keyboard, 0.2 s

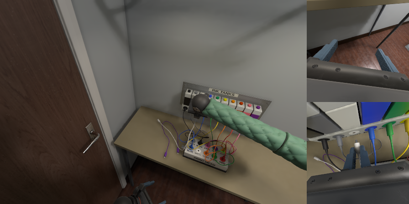R 271 652 634, 19 88 44, 92 0 -40, 13. L 20 860 273, 74 50 45, 52 0 -85, 100. Base. Camera 1673, 0 65 76, 100 0 0

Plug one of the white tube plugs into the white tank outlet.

R> d2 f1 w5 x12
